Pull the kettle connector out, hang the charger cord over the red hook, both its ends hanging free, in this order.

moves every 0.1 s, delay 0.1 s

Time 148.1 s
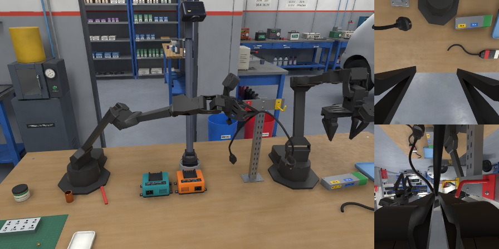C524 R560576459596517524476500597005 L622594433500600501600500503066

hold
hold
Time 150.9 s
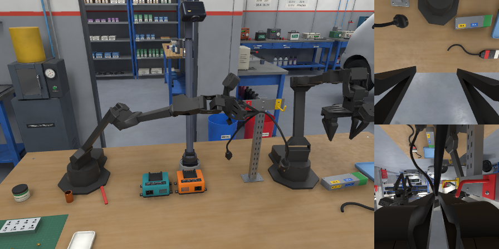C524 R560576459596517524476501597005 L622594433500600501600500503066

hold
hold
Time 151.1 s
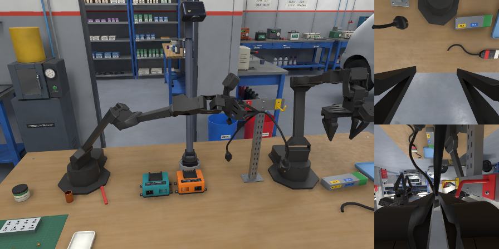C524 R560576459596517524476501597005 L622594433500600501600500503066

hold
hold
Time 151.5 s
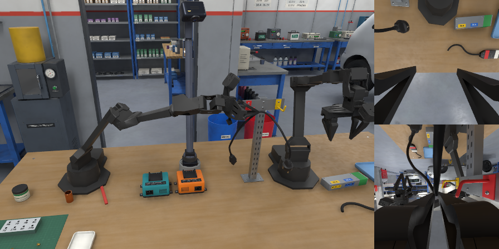C524 R560576459596517524476501597005 L622594433500600501600500503066

hold
hold
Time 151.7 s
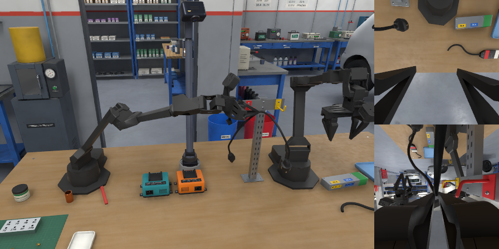C524 R560576459596517524476501597005 L622594433500600501600500503066

hold
hold
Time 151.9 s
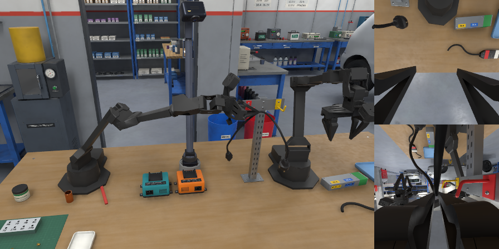C524 R560576459596517524476501597005 L622594433500600501600500503066

hold
hold
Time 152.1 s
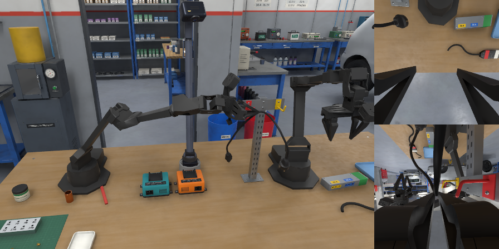C524 R560576459596517524476501597005 L622594433500600501600500503066

hold
hold
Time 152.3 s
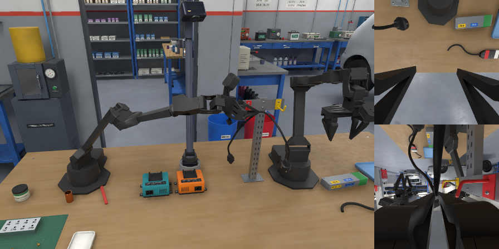C524 R560576459596517524476501597005 L622594433500600501600500503066

hold
hold
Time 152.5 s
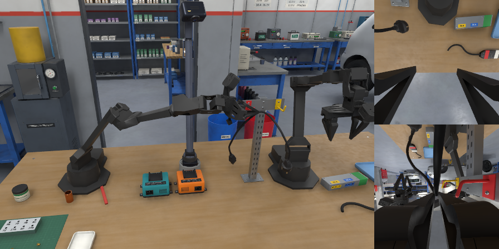C524 R560576459596517524476501597005 L622594433500600501600500503066

hold
hold
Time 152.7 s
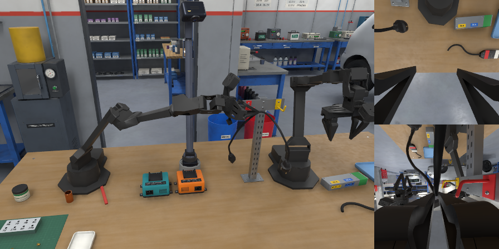C524 R560576459596517524476501597005 L622594433500600501600500503066

hold
hold
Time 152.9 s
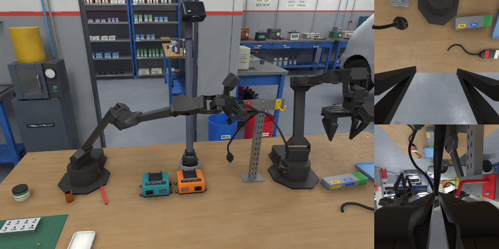C524 R560576459596517524476501597005 L622594433500600501600500503066

hold
hold
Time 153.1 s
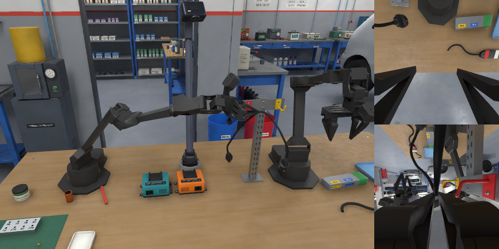C524 R560576459596517524476501597005 L622594433500600501600500503066

R495482504
R493478505500499496500
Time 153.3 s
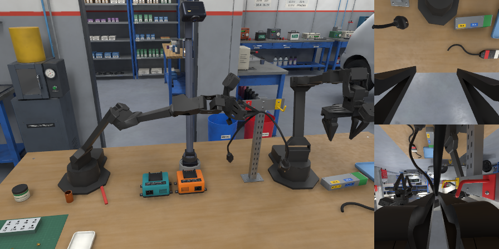C524 R560576459596517524476501597005 L622594433500600501600500503066

R487465507501498495500
R480453510501497494500
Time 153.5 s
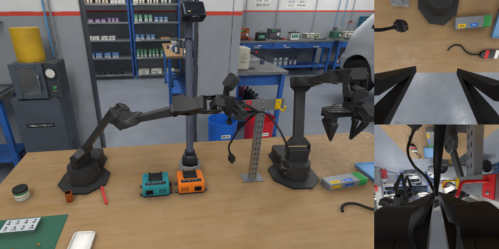C524 R560575459596516524475500597005 L622594433500600501600500503066

R476445515501496494500
R473439520500496494500
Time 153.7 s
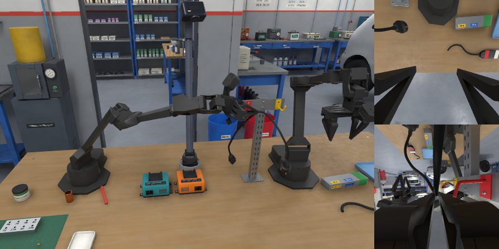C524 R559575460595518526474499596005 L622594433500600501600500503066

R474442527499496495500
R477453533497496498500
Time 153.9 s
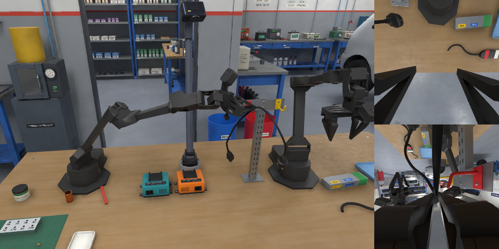C524 R557571462594517528472497596005 L622594433500600501600500503066

R481465534496496500500
R484475531495496502500
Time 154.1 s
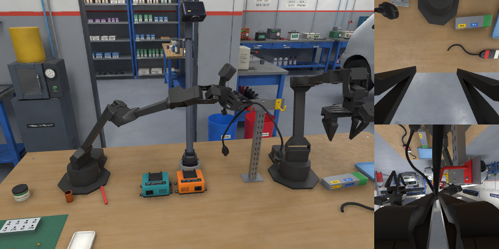C524 R556569466593520529471497596005 L622594433500600501600500503066

R487484522495498502500
R489492513496499503500
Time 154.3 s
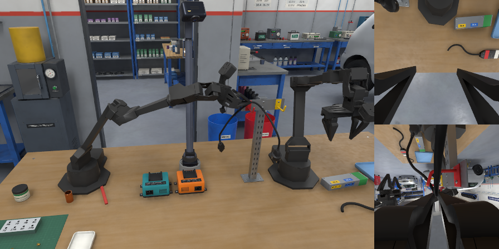C524 R555571471592525531468497595005 L622594433500600501600500503066

R490496507497500503500
R491497505497500503500
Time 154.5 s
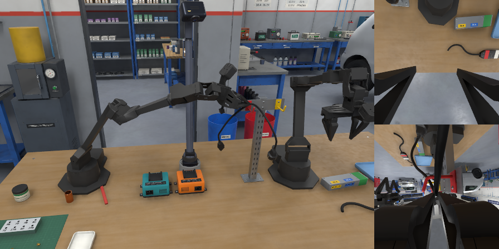C524 R555574472591529531468498595005 L622594433500600501600500503066

R491491504498500501500
R491485505498499499500
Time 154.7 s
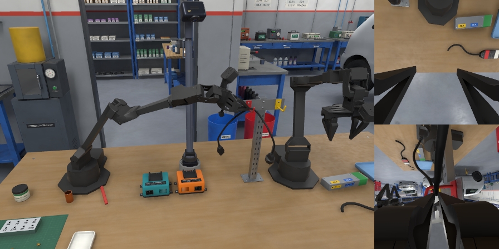C524 R555578472589533531468497595005 L622594433500600501600500503066

hold
R492480504
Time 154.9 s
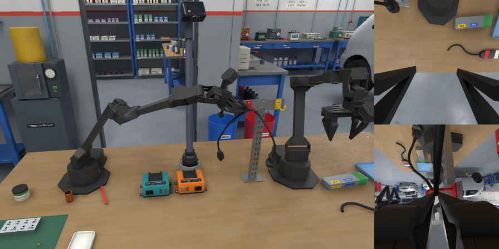C524 R555579472589534531468497595005 L622594433500600501600500503066

hold
hold
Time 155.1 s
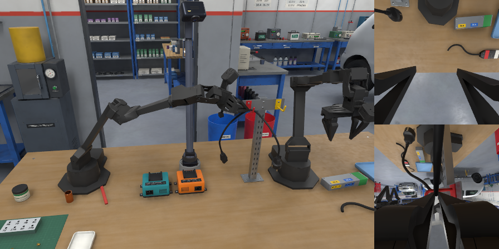C524 R555579473589534531468497595005 L622594433500600501600500503066

R492479503499500497500
hold
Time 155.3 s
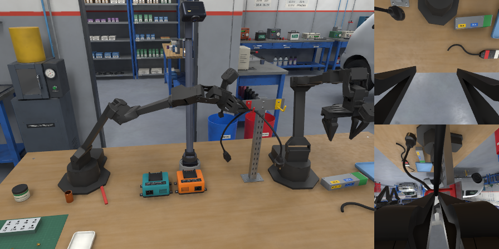C524 R555579473589534531468497595005 L622594433500600501600500503066

hold
hold
